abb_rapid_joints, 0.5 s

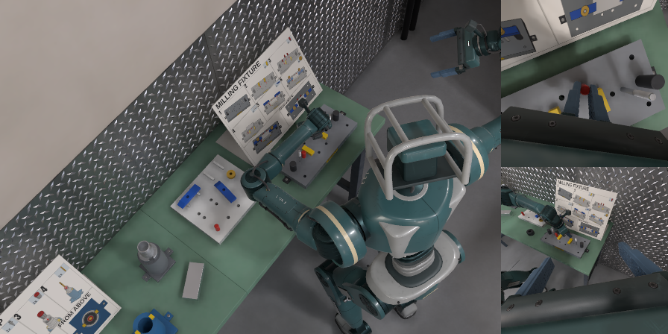R joints 4 70 58 121 -61 95 -20, 317 -352 401, 61 60 -52, 77 -60 21, 110. L joints 74 15 -86 93 -125 79 62, 505 -25 55, 37 -12 -92, -29 -96 0, 15. Torso joints 374. Base. Camera -376 571 1721, 46 -18 -87, -53 -84 -11
T_ROB_R: MoveAbsJ [4.3,69.6,58.0,120.7,-61.2,95.0,-20.4], vmax, fine, tool0;
T_ROB_R: g_MoveTo 110.0;
T_ROB_L: MoveAbsJ [74.4,14.7,-86.2,93.0,-125.3,79.2,62.5], vmax, fine, tool0;
T_ROB_L: g_MoveTo 14.6;
Set_torso [374.0];
Set_base [0.0,0.0,0.0];

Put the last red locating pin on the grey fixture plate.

T_ROB_L: MoveAbsJ [74.5,14.7,-86.1,93.0,-125.3,79.3,62.4], vmax, fine, tool0;
T_ROB_L: g_MoveTo 25.6;
Set_base [-0.2,0.1,0.0];
